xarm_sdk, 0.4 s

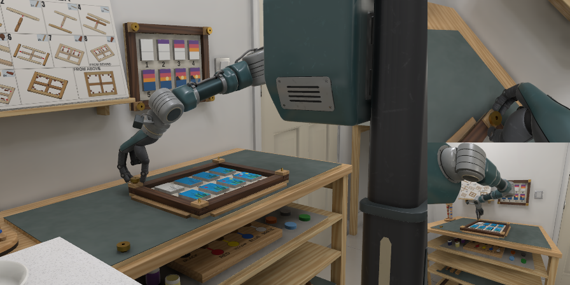R 568 92 65, 0 -1 -100, 95 33 0, 28, tips 15 25 125, 24 68 125, 6 68 125, -10 41 62, -22 40 56. Base. Camera -318 698 357, 68 -71 -19, -73 -69 -4
arm.set_servo_cartesian([567.8, 91.7, 64.7, -180.0, 0.6, 109.1])
arm.set_gripper_position(251)
arm.move_thumb(14.5, 24.7, 124.6)
arm.move_index(24.1, 68.1, 125.2)
arm.move_middle(6.3, 68.0, 125.2)
arm.move_ring(-9.8, 40.6, 62.3)
arm.move_little(-21.6, 39.7, 55.9)
base.move(0.0, 0.0, 0.0)

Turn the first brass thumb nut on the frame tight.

arm.set_servo_cartesian([568.9, 91.4, 64.3, -179.8, 0.2, 144.3])
arm.set_gripper_position(252)
arm.move_thumb(14.6, 25.3, 124.6)
arm.move_middle(6.5, 68.2, 125.3)
arm.move_ring(-9.8, 40.3, 66.1)
arm.move_little(-21.7, 39.9, 58.1)
